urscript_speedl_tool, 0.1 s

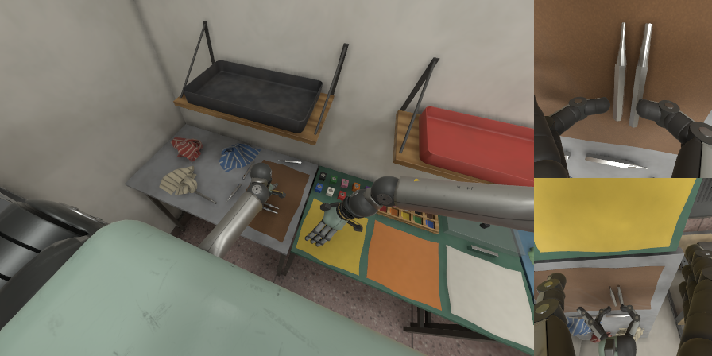R 195 698 287, -32 94 13, -39 0 -92, 126, tips 0 -75 145, 23 74 147, 0 74 147, -23 74 147. L -16 774 418, 2 100 6, -38 7 -92, 26, tips 0 23 129, 23 -100 131, 0 -21 131, -23 -102 129. Base. Head 23 54. Camera 805, 0 82 58, 100 0 0

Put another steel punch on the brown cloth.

speedl(in_tool([0.000, 0.000, 0.000, 0.00, 0.00, 0.00]), a=5) # right
rq_move(0) # right
set_thumb([0.000, 0.000, 0.000]) # right
set_index([0.000, 0.000, 0.000]) # right
set_middle([0.000, 0.000, 0.000]) # right
set_ring([0.000, 0.000, 0.000]) # right
speedl(in_tool([-0.073, 0.008, -0.097, 0.01, 0.00, 0.04]), a=5) # left
rq_move(202) # left
set_thumb([0.000, 0.000, 0.000]) # left
set_index([0.000, 0.000, 0.000]) # left
set_middle([0.000, 0.000, 0.000]) # left
set_ring([0.000, 0.000, 0.000]) # left
set_base([0.000, 0.000, 0.00])
set_head([0.00, 0.00])
